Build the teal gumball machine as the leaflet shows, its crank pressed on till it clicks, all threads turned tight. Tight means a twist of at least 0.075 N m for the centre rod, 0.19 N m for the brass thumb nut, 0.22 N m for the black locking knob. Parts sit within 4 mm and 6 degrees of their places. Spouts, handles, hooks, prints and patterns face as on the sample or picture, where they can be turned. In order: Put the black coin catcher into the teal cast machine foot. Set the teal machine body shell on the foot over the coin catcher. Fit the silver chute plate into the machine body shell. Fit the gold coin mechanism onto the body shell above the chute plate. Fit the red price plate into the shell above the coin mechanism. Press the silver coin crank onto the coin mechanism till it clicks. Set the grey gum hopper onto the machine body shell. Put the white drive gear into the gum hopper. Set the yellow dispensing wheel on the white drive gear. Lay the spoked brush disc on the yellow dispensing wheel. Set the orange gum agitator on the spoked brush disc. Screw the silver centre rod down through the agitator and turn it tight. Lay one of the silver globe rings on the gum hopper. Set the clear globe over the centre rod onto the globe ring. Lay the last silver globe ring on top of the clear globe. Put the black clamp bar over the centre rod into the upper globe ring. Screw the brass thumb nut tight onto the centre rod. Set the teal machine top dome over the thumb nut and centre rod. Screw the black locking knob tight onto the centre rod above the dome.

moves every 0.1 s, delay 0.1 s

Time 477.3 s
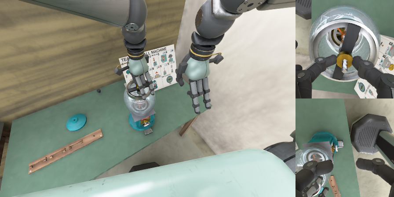C553 R537577317500600500540500408032t500474629i523598633m500524631r477600632e606494291 L490591340500600499458501591021t500520644i523421645m500481646r477421645e440489287

L500500499500545500500
L500500499500544500500
L500501499500545499500
L499500499500545499500
L499500499500544500500
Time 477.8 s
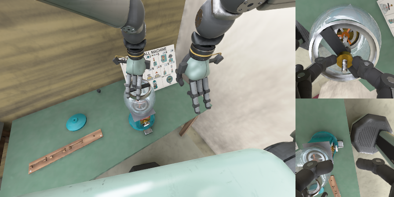C553 R537577317500600500540500408032t500474629i523598633m500524631r477600632e606494291 L490591340500600499541501591021t500520644i523423645m500481646r477422645e444485282

L500501499500545500500
L500500499500545499500
L499500499500545499500
L499501499500546499500
L499501499500545500500
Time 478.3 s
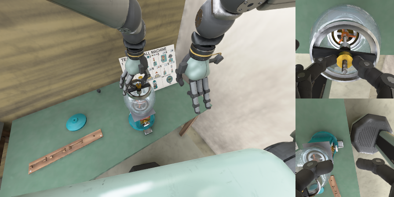C553 R537577317500600500540500408032t500474629i523598633m500524631r477600632e606494290 L490591340500600500596500528021t500520644i523423645m500481646r477422645e450482278

L499500499500546500500
L499500499500545499500
L499501499500545499500
L499501499500545500500
L499500499500545500500
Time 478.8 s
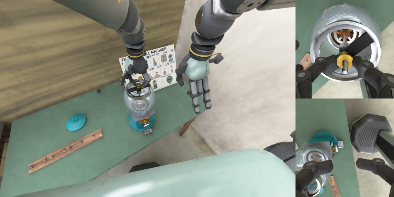C553 R537577317500600500540500408032t500474629i523598633m500524631r477600632e606494291 L490591340500600500584500445021t500520644i523423645m500482646r477422645e457480275

L499500499500546500500
L499501499499545499500
L499501499499545499500
L498501499500543500500
L498500499500526500500
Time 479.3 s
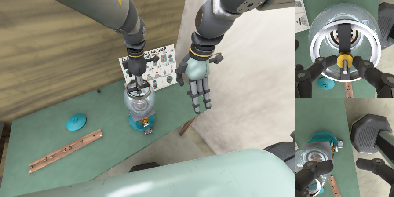C553 R537577317500600500540500408032t500474629i523598633m500524631r477600632e606494291 L490592340500600499513499401021t500521644i523423645m500482646r477422645e457480274

hold
hold
hold
L499501499501498500500t500489497m500517494e493501504
L499501499501495500500t500496499m500506498e490501506
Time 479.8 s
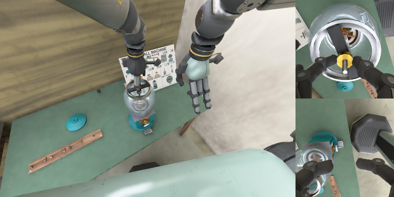C553 R537577317500600500540500408032t500474629i523598633m500524631r477600632e606494291 L490592340500600499498499400021t500521644i523423645m500482646r477422645e456480275

L498500499500491500500t500501500m500499500e489502506
L497501498500486500500e486504508
L498501498500478500500t500501500m500499500
L499500499500471500500m500499500e487506509
L501500499500460500500t500503500i500497499m500497500r500497499e480511514
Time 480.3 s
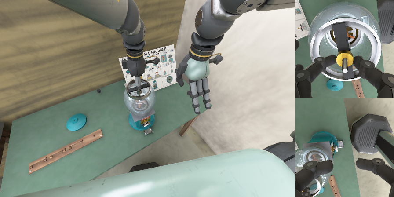C553 R537578317500600500540500408032t500474629i523598633m500524631r477600632e606494291 L489592339500600500526499404025t500522645i523423645m500480646r477422645e449482279

L500500499500451500500t500508500i500490495m500493500r500490495
L500501499500446501500t500509500i500486493r500486492
L500501499501447501500t500505500i500486492r500483489
L500500498501447501500t500501500i500488492r500485489
L500500498500446500500i500489492r500489491
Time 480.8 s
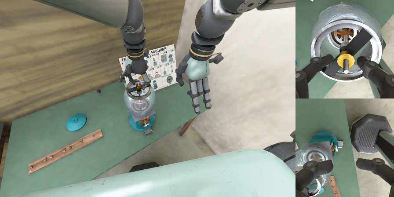C553 R537577317500600500540500408032t500474629i523598633m500524631r477600632e606494290 L489591339500600500594500465039t500530645i523409638m500473647r477407637e440488285

L500500499500445500500i500491493r500493494
L500501499500445501500
L500501499500446501500i500497497
L500500499501446500500
L500500499501446500500i500499499
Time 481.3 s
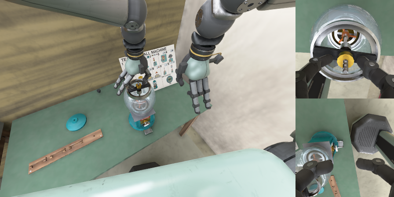C553 R537577317500600500540500408032t500474629i523598633m500524631r477600632e606494290 L489591339500600499577500563038t500529645i523399630m500473647r477398629e434495291

L500500499500446501500
L500501498500446501500e498508506
L500501499500446500500
L500500499500447500500e496509506
L499501499500445500500e499504503
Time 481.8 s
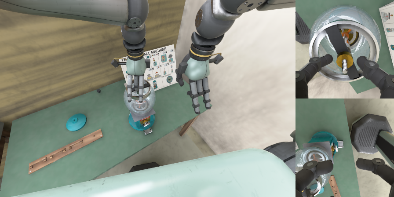C553 R537578317500600500540500408032t500474629i523598633m500524631r477600632e606494291 L489591339500600499485501599038t500529645i523398629m500473647r477398629e431501295

L500500499500446501500e500502501
L500500498500445501500e500502501
L500501498501447500500e500500500
L499500499501445500500e499501500
L499500499500446500500e501499500
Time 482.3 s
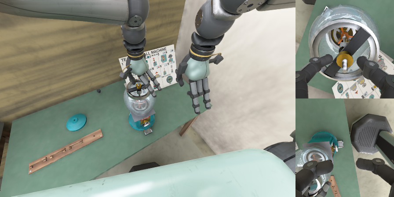C553 R537578317500600500540500408032t500474629i523598633m500524631r477600632e606494290 L489591339500600500407500538038t500529645i523398629m500473647r477398629e431501295

L500501499500447500500e501499500
L500501499500446500500e501499500
L499500498500446500500e500502501
L499500499500445500500e500501500
L500501499500445500500e501499499
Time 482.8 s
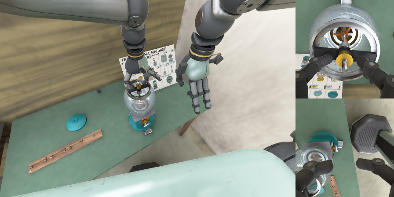C553 R537578317500600500540500408032t500474629i523598633m500524631r477600632e606494290 L489591339500600499420500440038t500529645i523398629m500473647r477398629e431501295

L500500499501446501500e501500501
L499500499501451501500
L500500499500469500500
hold
hold
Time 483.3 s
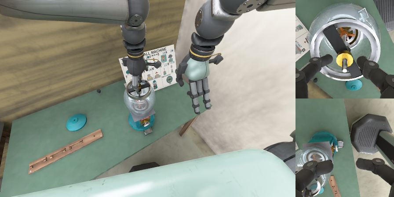C553 R537578317500600500540500408032t500474629i523598633m500524631r477600632e606494291 L489591340500600499487499401038t500529645i523398629m500473647r477398629e431503296

L500501498
Lt500498500m500502500
Lt500495500m500505500
L500500498t500495500
L500500498500502500500t500495500m500505500
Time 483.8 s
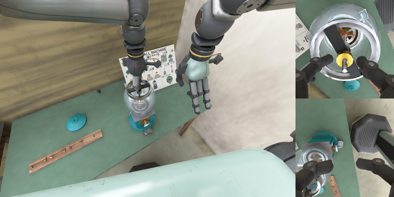C553 R537578317500600500540500408032t500474629i523598633m500524631r477600632e606494291 L489592339500600499487499401034t500527645i523398629m500475647r477398629e431503296

L500500498500503500500t500495500m500505500
L500501499500504500500t500495500m500505500
L500501499500507500500t500495500m500500499
L500500499500512500500t500499500m500502500
L500500499500518500500t500494498i500502502m500510497r500502502
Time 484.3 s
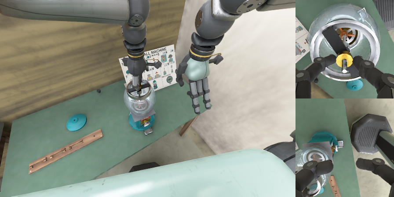C553 R537578317500600500540500408032t500474629i523598633m500524631r477600632e606494291 L490591339500600499477499403025t500521645i523398629m500478647r477398629e431502296

L499501499500529499500t500489496i500504504m500519494r500505504
L499501499500540499500t500485494i500506505m500523491r500506505
L499500499500544500500i500506505m500521491r500506505
L499500498500544500500t500485494i500506505m500521491r500506505
L499500499500545499500i500506505r500507505
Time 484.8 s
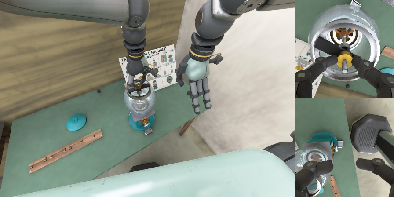C553 R537578317500600500540500408032t500474629i523598633m500524631r477600632e606494291 L490592339500600499422500437021t500520645i523403634m500482646r477404634e433499294

L499501499500545499500i500507505r500507505
L499500499500545500500i500507505r500507504
L500500499500545500500i500504503r500507504
L500500499500546500500i500504502r500507504
L500500499500546500500i500502501r500507504
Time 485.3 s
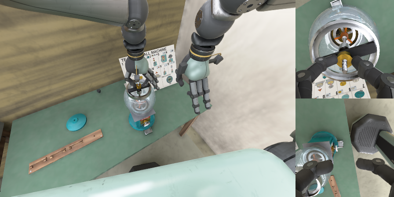C553 R537578317500600500540500408032t500474629i523598633m500524631r477600632e606494291 L490592339500600499402500518020t500520644i523411640m500482646r477414641e435495291

L500500499500546500500
L500500499500544499500i500503502r500504502
L500500499500545499500
L500500499500545500500
L500500498500546500500i500501500r500502501
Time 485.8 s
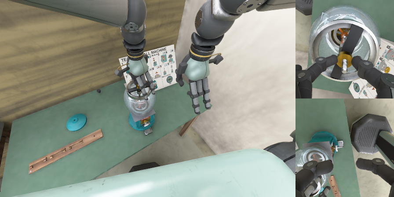C553 R537578317500600500540500408032t500474629i523598633m500524631r477600632e606494291 L490592339500600500450500587020t500520644i523415643m500482646r477420645e438490287

L500500498500545500500
L500500498500545500500
L500500498500545499500i500502501
L500500498499545499500
L500500498500544500500i500504502
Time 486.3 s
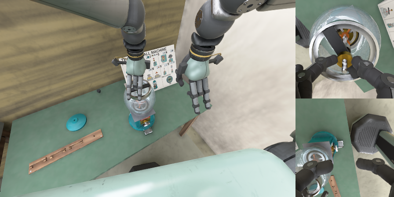C553 R537578317500600500540500408032t500474629i523598633m500524631r477600632e606494290 L490592339500600500534500594020t500520644i523417643m500482646r477422645e442486283

L500500498500545500500
L500500497500546500500
L499500497500545499500
L499500497499546499500
L499500497499545500500
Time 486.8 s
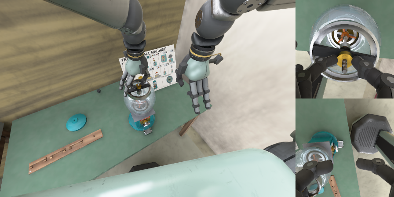C553 R537578317500600500540500408032t500474629i523598633m500524631r477600632e606494290 L490592339501600500594500535020t500520644i523420644m500482646r477422645e448483279

L499500497500544500500
L499500497500545499500
L498500497500545500500
L498500498500545500500
L498500498499546500500
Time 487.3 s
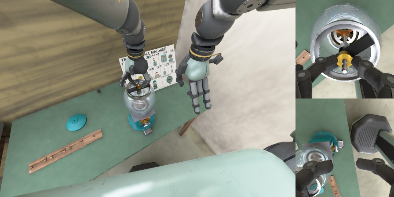C553 R537578317500600500540500408032t500474629i523598633m500524631r477600632e606494290 L490592339500600500588500452020t500520644i523420644m500482646r477422645e455480275

L498500498499545499500
L498500498500545499500
L498500498500545500500
L498500498500545500500
L498500498500534500500
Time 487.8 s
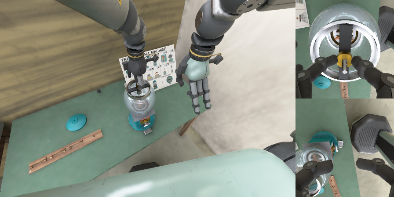C553 R537578317500600500540500408032t500474629i523598633m500524631r477600632e606494291 L490592339500600500520500402020t500520644i523420644m500482646r477422645e458480274

L497500498500516500500
hold
hold
L499500499500500500500
hold
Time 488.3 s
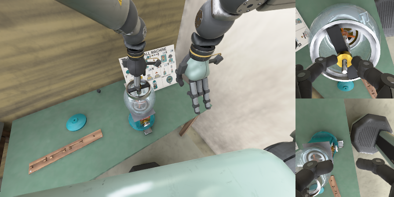C553 R537578317500600500540500408032t500474629i523598633m500524631r477600632e606494291 L490592339500600500496500400020t500520644i523420644m500482646r477422645e458480274

hold
hold
L499500499500500500500
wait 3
Lt500486495i500501500
L498500498500497500500t500493498m500510497
L497500498500494500500t500501500i500499500m500500501
L497500499500491500500i500499500m500499500e489502506
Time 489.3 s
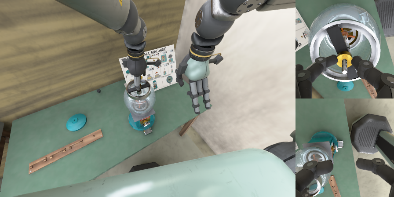C553 R537578317500600500540500408032t500474629i523598633m500524631r477600632e606494291 L490592339500600500499500400021t500520645i523421645m500481646r477422645e457480274

L497500499500487500500t500501500e482504509
L497501499500479500500m500500499e479506512
L498501499500471500500t500501499m500500499e478508514
L500500499500461500500t500505500i500497499m500495500r500497499e479510514
L501500499501454500500t500508500i500488493m500493500r500487492
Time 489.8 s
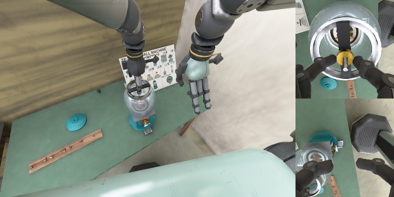C553 R537578317500600500540500408032t500474629i523598633m500524631r477600632e606495291 L489592339500600499539499408026t500523645i523420645m500480646r477422645e446483281

L501500499501450501500t500508500i500484490r500486492
L500501498500450501500t500504500i500486491r500486492
L500501498500451500500t500501500r500487491
L500500499500450500500i500495496r500490492
L499500500500450501500i500493494r500496496
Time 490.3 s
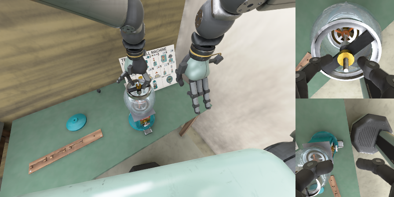C553 R537578317500600500540500408032t500474629i523598633m500524631r477600632e606494291 L489591339500600500597499478039t500530645i523404635m500473646r477403634e439488286

L500501499500450501500r500496496
L500501498501450500500i500496496r500496496
L500500499501450500500r500496497
L500500499500449501500
L500501499500450501500r500496496
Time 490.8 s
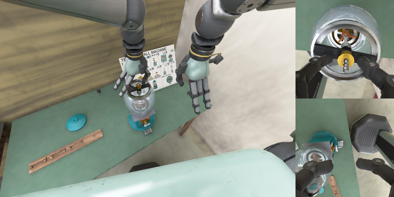C553 R537578317500600500540500408032t500474629i523598633m500524631r477600632e606494291 L489591339500600500574500567039t500529645i523398630m500473646r477402633e434495291

L500501499500450500500r500497497e494509507
L499500499500451500500
L499500498500451501500e497507504
L500501499501449501500
L501500499501450500500
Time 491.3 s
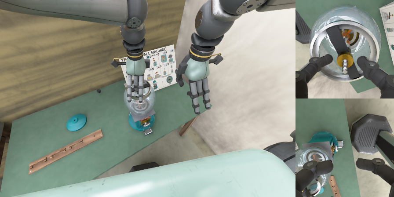C553 R537578317500600500540500408032t500474629i523598633m500524631r477600632e606494291 L489591339500600499488501599039t500529645i523398629m500473646r477398629e432500295

L500501499500453500500e499502502
L499501499500471500500
hold
L499500498500499500500
hold
